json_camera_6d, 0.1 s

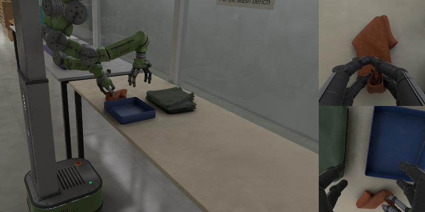R -115 -141 1633, -6 92 38, -72 22 -65, 99, tips 18 -58 147, 18 57 147, -18 57 147, -18 -57 147. L -319 -86 1780, 21 58 79, 89 23 -40, 0, tips 18 1 146, 18 -8 147, -18 -2 146, -18 15 146. Base. Camera 1459, 6 -92 -38
{"right": {"position": [-0.115, -0.141, 1.633], "rotation": [0.687, 0.316, -0.654, -0.724, 0.223, -0.653], "gripper": 0.099, "thumb": [0.018, -0.058, 0.147], "index": [0.018, 0.057, 0.147], "middle": [-0.018, 0.057, 0.147], "ring": [-0.018, -0.057, 0.147]}, "left": {"position": [-0.319, -0.086, 1.780], "rotation": [0.412, -0.785, 0.462, 0.886, 0.227, -0.405], "gripper": 0.000, "thumb": [0.018, 0.001, 0.146], "index": [0.018, -0.008, 0.147], "middle": [-0.018, -0.002, 0.146], "ring": [-0.018, 0.015, 0.146]}, "base": [0.000, 0.000, 0.000]}

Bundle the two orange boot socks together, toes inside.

{"right": {"position": [-0.115, -0.141, 1.633], "rotation": [0.687, 0.315, -0.655, -0.724, 0.223, -0.653], "gripper": 0.099, "thumb": [0.018, -0.058, 0.147], "index": [0.018, 0.057, 0.147], "middle": [-0.018, 0.057, 0.147], "ring": [-0.018, -0.057, 0.147]}, "left": {"position": [-0.319, -0.086, 1.780], "rotation": [0.414, -0.784, 0.462, 0.885, 0.228, -0.406], "gripper": 0.000, "thumb": [0.018, 0.015, 0.144], "index": [0.018, -0.012, 0.143], "middle": [-0.018, -0.012, 0.144], "ring": [-0.018, 0.014, 0.143]}, "base": [0.000, 0.000, 0.000]}
